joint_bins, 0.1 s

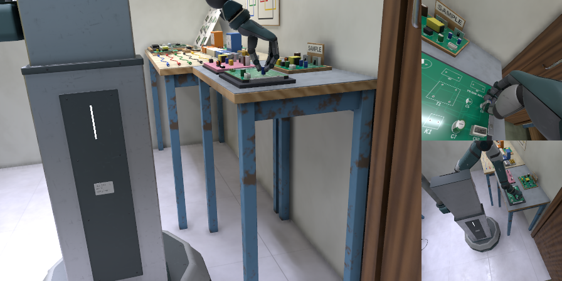R joints 104 41 126 -25 6, -37 -482 851, 6 -4 -100, -32 -95 2, 4, tips 15 36 124, 24 55 125, 6 55 125. Torso joints 673. Base. Camera -1063 -79 993, 93 -21 -31, -24 -97 -6

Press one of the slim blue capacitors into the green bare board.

127 128 127 130 126 0 128 128 128 128 128 128 128 128 128 128 128 128 128
